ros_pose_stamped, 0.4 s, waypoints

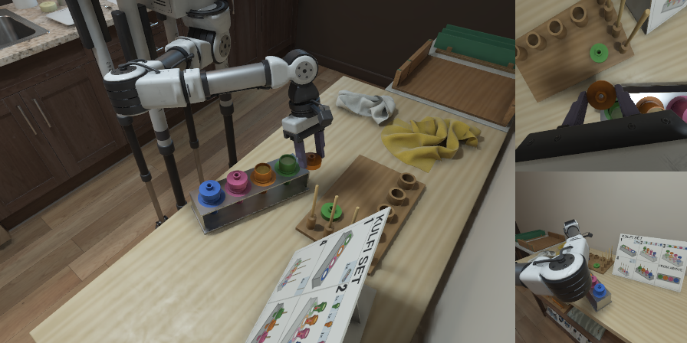R 678 -92 993, 30 -7 -95, -21 -98 1, 49. Base. Camera 970 -626 1553, -46 53 -71, 76 65 -2
pose: {position: {x: 0.6781, y: -0.0919, z: 0.9929}, orientation: {x: 0.983, y: -0.102, z: 0.153, w: 0.020}}
gripper: {position: 0.0494}
base: {forward: 0.0000, left: 0.0000, turn_left: 0.000}

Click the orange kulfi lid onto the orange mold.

pose: {position: {x: 0.5976, y: -0.1504, z: 1.0102}, orientation: {x: 0.972, y: -0.182, z: 0.148, w: 0.032}}
gripper: {position: 0.0395}
base: {forward: -0.0001, left: 0.0001, turn_left: 0.000}
